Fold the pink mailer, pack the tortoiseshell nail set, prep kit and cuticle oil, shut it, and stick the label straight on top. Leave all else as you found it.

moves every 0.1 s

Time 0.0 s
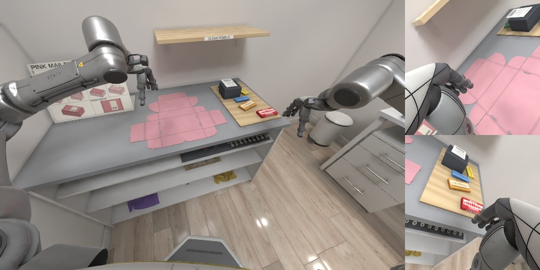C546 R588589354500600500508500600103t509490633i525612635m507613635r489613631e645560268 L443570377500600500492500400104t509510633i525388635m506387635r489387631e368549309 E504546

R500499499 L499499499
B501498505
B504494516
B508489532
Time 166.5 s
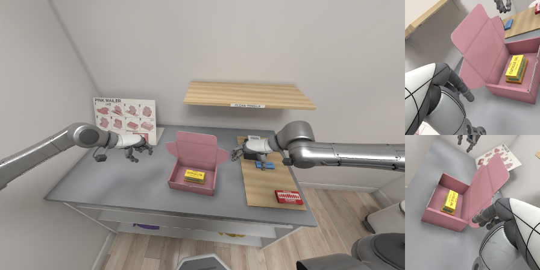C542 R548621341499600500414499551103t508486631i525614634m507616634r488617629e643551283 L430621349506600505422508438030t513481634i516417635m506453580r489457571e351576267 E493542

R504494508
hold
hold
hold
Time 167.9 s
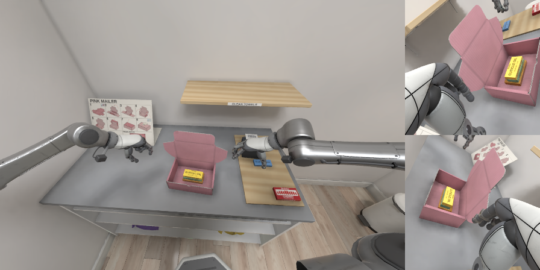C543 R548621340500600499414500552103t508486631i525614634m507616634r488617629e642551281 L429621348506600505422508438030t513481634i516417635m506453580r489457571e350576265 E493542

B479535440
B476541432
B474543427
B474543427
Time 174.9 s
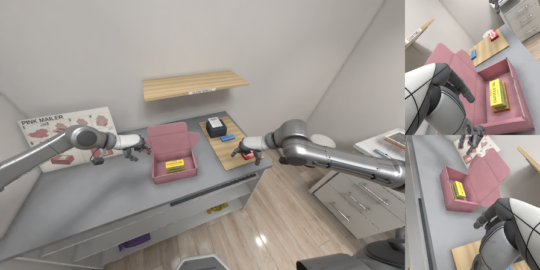C542 R544621345498599510410494542061t510497634i516602636m507547580r489543571e641574281 L428621350505599515417513445025t514478634i516421635m506454580r489457571e350577264 E493542

R486501513512488503500t501510500i500491500 L492502503512509502500t500497500i500504500
R486501513513488503500t501509500i500491500 L492501504512508502500t501488498i502513497m500499498r500499498
R486501514513488503500t501509500i500490500 L493501504512508502500t500501500i500502500m500499500r501500500
R486501514512489503500t502510500i500490500 L493501503512509502500t500499501
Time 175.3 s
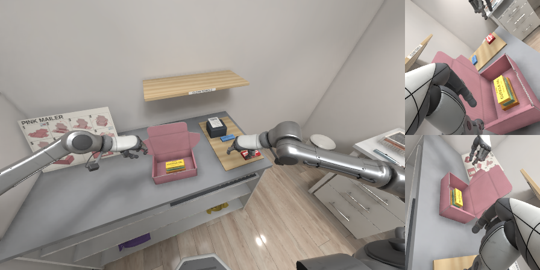C542 R538622352491596527404484524044t512508634i516590636m507547580r489543571e638578283 L425622353505595531411519458010t516469633i518432634m506453579r489456570e350581259 E493542

R486501513512489503500t501509500i500490500 L493501504512509502500t499499500i499500500r500500501
R486501513512488503500t501509500i500490500 L493502504511508502500t501485497i501514496m500500498r500500498
R486501513513488502500t501508500i500489500 L493502503511508502500t500499500i499500500m500500501r499500500
R486502514513488502500t501507500i500494500 L493502503512509502500t500496499i500504499m501500500r500500499
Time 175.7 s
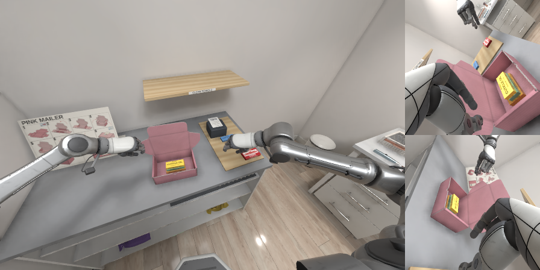C542 R532623358482590540402479504027t513519634i516578636m507547580r489543571e636581287 L422623355508589545406522473001t517463632i517437633m506453578r489457570e351586255 E493542

R487502513512489503500t501508500i500493500 L492502504512509502500t499507502i499491502m500500502r500500501
R487501514512489503500t501505500i500497499 L492502504512508502500t499504501r500500501
R487501514512488503500t500506499i501489498m500500499r500500499 L493502504512508502500
R486501514512488503500t500500499i500498500m500500501r499500500e490501515 L493502504512509503500
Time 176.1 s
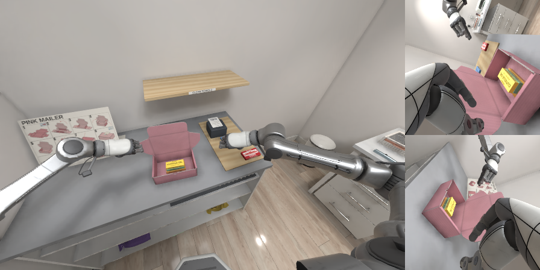C542 R525623365471581552404476484016t515527634i517571635m507547580r489543571e633582292 L419623358512580559403523489012t515469634i517429635m507453580r489457571e353593251 E493542

R487502513512488502500t500502500m500500501r500500501 L493502504512509503500
R487502514512488502500t500506499i500497499m500501500r500501500 L492502504511508502500
R487502515512488502500t501516496i502485495m500500497r500500497 L492501504511508502500
R487502515512488503500t500500501i500502500m500501500r500500499 L493502504512509502500
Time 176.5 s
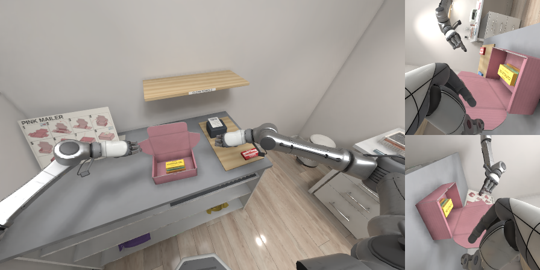C542 R519624372459570558409478464006t516533633i517565634m507547579r489544571e629582297 L416624360518570569402520505013t515470634i517429635m507453580r489457571e356600249 E493542

R487502514512488503500t499497502m500500501r500500501 L493502505512509502500
R487501514512489502500i498511503r500500502 L493502505512508502500
R487502514512489502500 L492502505512508502500
R487502515513488502500 L492502505512508503500
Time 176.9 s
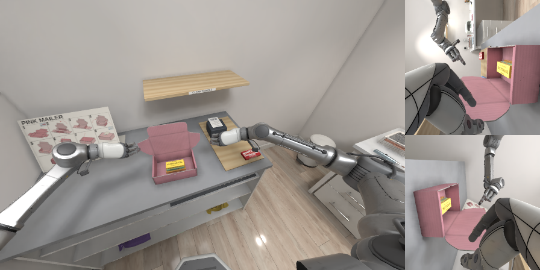C542 R513625378447558562418482446013t515530635i516571636m507547580r489544571e622589302 L413624363525558578403515520013t515470634i517429635m507453580r489457571e360606249 E493542

R487502515513488502500 L493502505511508503500
R486502516512488502500 L493501505511508502500
R486502516512488503500 L492502505512509502500
R486502515512488503500 L492502506512509502500
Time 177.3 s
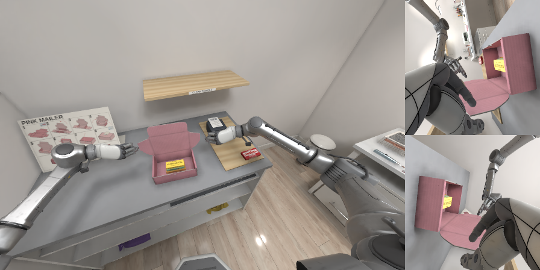C542 R507625385434545560429490430013t515530635i516571636m507547580r489543571e611598306 L410625366534545582406508534013t515470634i517429635m507453580r489457571e364610251 E493542

R487502515512489502500 L493502506511508502500
R488501515512490502500 L494501506511507502500
R492500509508493501500 L496500503507505502500
hold
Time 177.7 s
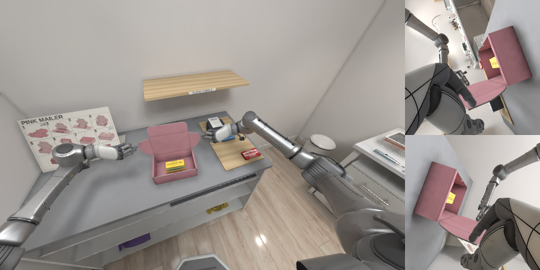C542 R502626390425534557440499420013t515530635i516571636m507547580r489543571e602602311 L408625368541534584410501544013t515470634i517429635m507453580r489457571e366612254 E493542

hold
hold
hold
hold
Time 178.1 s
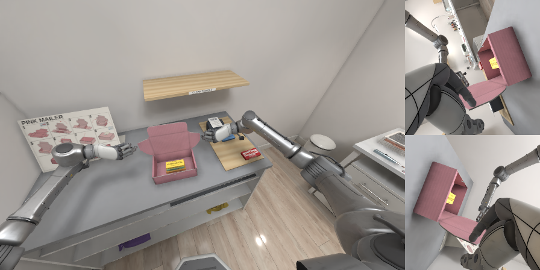C542 R502625391425534556440500420013t515530635i516571636m507547580r489543571e601602311 L407625368542534584410500545013t515470634i517429635m507453580r489457571e366612255 E493542

R501500500
R502499500
Re499497503 L501499499
hold
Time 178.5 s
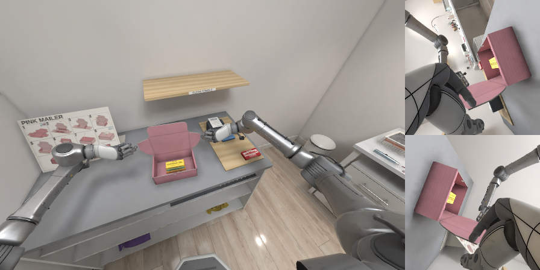C542 R502626391425534556440500420013t515530635i516571636m507547580r489543571e602601311 L408626368542534584410500544013t515470634i517429635m507453580r489457571e366612255 E493542

hold
R490499497 L511499502
R480499494500501500500 L521499505
R474500493500504500500 L526500507500497500500
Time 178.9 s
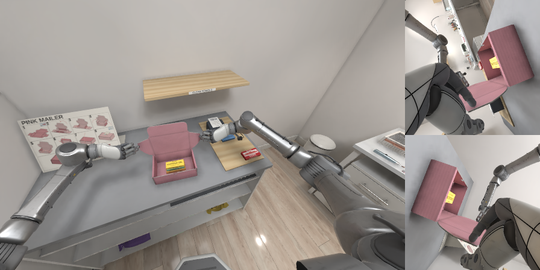C542 R498626390425534556440500420013t515530635i516571636m507547580r489543571e600602312 L411626369542535584410500544013t515470634i517429635m507453580r489457571e367612256 E493542

R476500493500508500500 L525499506501493500500
R481499493500512500500e503500498 L521499503500488500500
R486499493500515500500e510496497 L517498500500484500500
R492499493500517500500e512494497 L512498497500483500500
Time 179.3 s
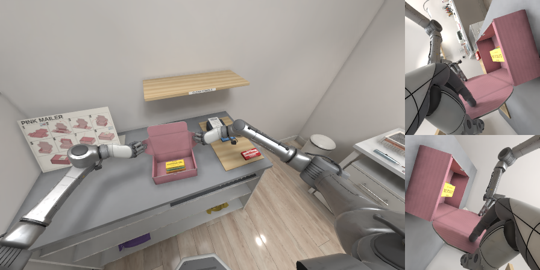C542 R490626389435535567428500430013t515529635i516571636m507547580r489543571e601602311 L419626372528535589405500530013t515470634i517429635m507453580r489457571e369615253 E493542

R495499492501518500500t500500499e511498494 L509498495501483500500e501507483
R495498491501517501500t500502499e502515487 L507499495501483500500
R494498490501516502500e487541475 L506499495500482500500i499500501
R495498491501517501500t501505499e472558465 L506499495500482500500
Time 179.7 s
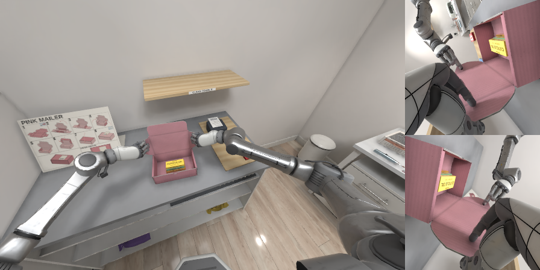C542 R488626386452535580414500449017t514526635i516571636m507547580r489543571e602607306 L421625370505535594400499505017t515474635i517429635m507453580r489457571e367616246 E493542

R497498493501517500500 L507499495501484500500t501493499i500502500
R499498496501512500500t501507499 L505498497501491500500t501488498i501506498m500500497r500500497
Rt501508499 Lt501490498i501505498
Ri500499499 Lt501492499i500502499m500500496r500500497
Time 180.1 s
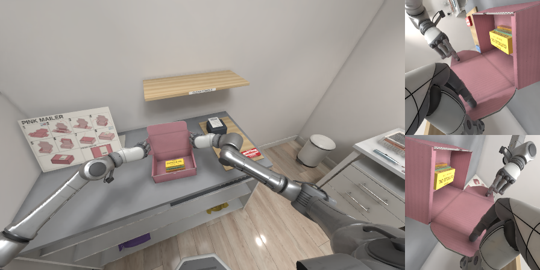C542 R488625385465535587407500463017t515526635i516572636m507547580r489543571e594622297 L422625370491534594400500490013t515471634i517431635m507453579r489457570e363611246 E493542

R501500499500501500500t501509498 Lt500495499m500500497r500500497
R501500499 L502500499500500500500t500493499i500501500m500500497r500500497
Rt501506499 Lt500493499m500500497r500500497
Rt501507499i501494499m500500499r500500499 Lt500494499i500501500m500500497r500499497
